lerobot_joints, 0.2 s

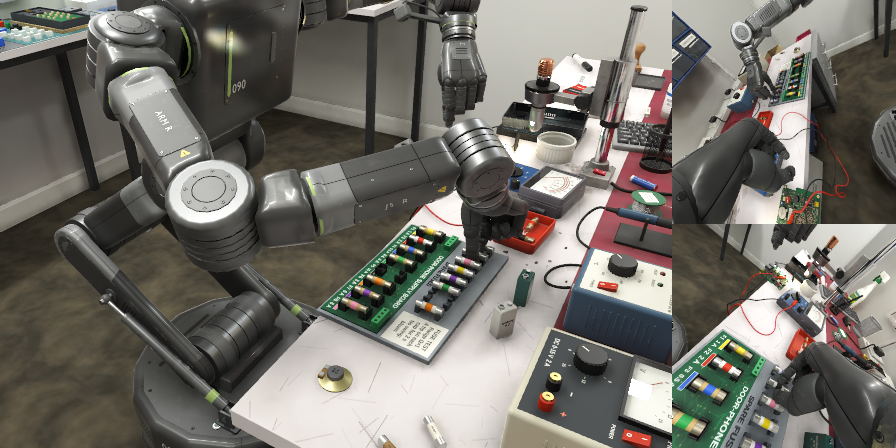R joints 78 30 -68 83 93 -69 -41, 546 -58 26, -1 0 -100, 8 100 0, 1, tips 15 35 124, 16 57 126, 6 44 74, -10 40 66, -21 39 59. L joints 104 76 -90 130 97 -56 -7, 391 206 112, 0 0 -100, -50 87 0, 3, tips 15 -34 124, 16 -59 125, 6 -44 74, -10 -40 66, -21 -39 60. Torso joints 177. Base. Camera 725 -779 516, -43 73 -53, 87 50 -1
{"right_j1.pos": 78.2, "right_j2.pos": 30.2, "right_j3.pos": -67.6, "right_j4.pos": 82.5, "right_j5.pos": 93.4, "right_j6.pos": -69.3, "right_j7.pos": -40.6, "right_grip.pos": 1, "right_thumb_x.pos": 15.0, "right_thumb_y.pos": 34.5, "right_thumb_z.pos": 124.5, "right_index_x.pos": 15.8, "right_index_y.pos": 56.9, "right_index_z.pos": 126.1, "right_middle_x.pos": 6.3, "right_middle_y.pos": 43.6, "right_middle_z.pos": 74.1, "right_ring_x.pos": -9.8, "right_ring_y.pos": 40.2, "right_ring_z.pos": 65.8, "right_little_x.pos": -20.9, "right_little_y.pos": 38.7, "right_little_z.pos": 59.4, "left_j1.pos": 103.7, "left_j2.pos": 75.9, "left_j3.pos": -89.8, "left_j4.pos": 130.1, "left_j5.pos": 97.3, "left_j6.pos": -55.7, "left_j7.pos": -6.9, "left_grip.pos": 3, "left_thumb_x.pos": 14.9, "left_thumb_y.pos": -33.5, "left_thumb_z.pos": 124.3, "left_index_x.pos": 15.6, "left_index_y.pos": -59.4, "left_index_z.pos": 125.2, "left_middle_x.pos": 6.3, "left_middle_y.pos": -43.5, "left_middle_z.pos": 74.4, "left_ring_x.pos": -9.9, "left_ring_y.pos": -40.2, "left_ring_z.pos": 66.3, "left_little_x.pos": -21.3, "left_little_y.pos": -39.3, "left_little_z.pos": 59.7, "t1.pos": 177.2, "forward.pos": 0.0, "left.pos": 0.0, "turn_left.pos": 0.0}

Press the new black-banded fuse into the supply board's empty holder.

{"right_j1.pos": 78.4, "right_j2.pos": 30.4, "right_j3.pos": -67.5, "right_j4.pos": 82.8, "right_j5.pos": 93.5, "right_j6.pos": -69.5, "right_j7.pos": -40.5, "right_grip.pos": 0, "right_thumb_x.pos": 16.0, "right_thumb_y.pos": 41.3, "right_thumb_z.pos": 122.5, "right_index_x.pos": 16.8, "right_index_y.pos": 53.2, "right_index_z.pos": 123.3, "right_middle_x.pos": 6.3, "right_middle_y.pos": 43.6, "right_middle_z.pos": 71.2, "right_ring_x.pos": -9.8, "right_ring_y.pos": 40.2, "right_ring_z.pos": 62.8, "right_little_x.pos": -20.9, "right_little_y.pos": 38.7, "right_little_z.pos": 56.4, "left_j1.pos": 103.7, "left_j2.pos": 75.9, "left_j3.pos": -89.8, "left_j4.pos": 130.1, "left_j5.pos": 97.4, "left_j6.pos": -55.7, "left_j7.pos": -6.9, "left_grip.pos": 3, "left_thumb_x.pos": 15.0, "left_thumb_y.pos": -33.1, "left_thumb_z.pos": 124.3, "left_index_x.pos": 15.4, "left_index_y.pos": -60.0, "left_index_z.pos": 125.3, "left_middle_x.pos": 6.3, "left_middle_y.pos": -43.4, "left_middle_z.pos": 74.4, "left_ring_x.pos": -10.0, "left_ring_y.pos": -40.2, "left_ring_z.pos": 66.3, "left_little_x.pos": -21.0, "left_little_y.pos": -39.3, "left_little_z.pos": 59.7, "t1.pos": 177.2, "forward.pos": -0.1, "left.pos": 0.2, "turn_left.pos": 0.0}
